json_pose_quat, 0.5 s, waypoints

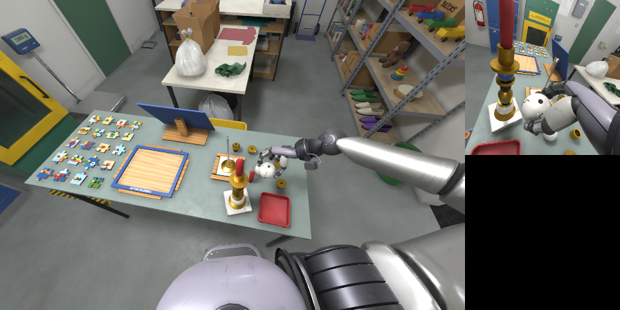R 365 -151 203, -32 39 -86, 77 64 1, 49, tips 12 8 105, 20 70 105, 5 70 105, -8 36 48. Base. Head -5 57. Camera 120 -10 680, 55 -5 -83, -9 -100 0
{"arm": {"position": [0.365, -0.151, 0.203], "rotation": [0.235, -0.408, -0.875, -0.113], "gripper": 0.049, "thumb": [0.012, 0.008, 0.105], "index": [0.020, 0.070, 0.105], "middle": [0.005, 0.070, 0.105], "ring": [-0.008, 0.036, 0.048]}, "base": [0.000, 0.000, 0.000], "head": [-0.091, 0.987]}

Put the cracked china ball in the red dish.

{"arm": {"position": [0.283, -0.190, 0.088], "rotation": [0.230, -0.458, -0.850, -0.122], "gripper": 0.034, "thumb": [0.014, 0.019, 0.104], "index": [0.020, 0.065, 0.105], "middle": [0.005, 0.064, 0.104], "ring": [-0.008, 0.037, 0.047]}, "head": [-0.089, 0.985]}
